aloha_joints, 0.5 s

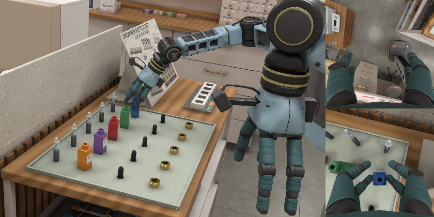R joints 79 83 -94 99 -107 48 -63, 532 -461 932, 50 -4 -87, -8 -100 0, 36, tips 19 -26 131, 19 26 131, -19 22 131, -19 -22 131. L joints 156 85 -126 112 -74 115 -62, 358 403 1162, 0 0 -100, 0 -100 0, 112, tips 19 66 131, 19 -66 131, -19 -66 131, -19 66 131. Torso joints 724. Base. Camera 564 903 1459, -10 -92 -38, -99 6 10
[2.721, 1.492, -2.208, 1.949, -1.293, 2.014, -1.078, 1.00, 0.019, 0.066, 0.131, 0.019, -0.066, 0.131, -0.019, -0.066, 0.131, -0.019, 0.066, 0.131, 1.383, 1.451, -1.636, 1.722, -1.875, 0.846, -1.091, 0.32, 0.019, -0.026, 0.131, 0.019, 0.026, 0.131, -0.019, 0.022, 0.131, -0.019, -0.022, 0.131, 0.724, 0.000, 0.000, 0.000]

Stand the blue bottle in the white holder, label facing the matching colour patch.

[2.722, 1.493, -2.207, 1.950, -1.294, 2.014, -1.078, 1.00, 0.019, 0.066, 0.131, 0.019, -0.066, 0.131, -0.019, -0.066, 0.131, -0.019, 0.066, 0.131, 1.422, 1.475, -1.595, 1.749, -1.845, 0.921, -1.114, 0.32, 0.019, -0.027, 0.131, 0.019, 0.026, 0.131, -0.019, 0.009, 0.128, -0.019, -0.009, 0.128, 0.724, 0.000, 0.000, 0.000]
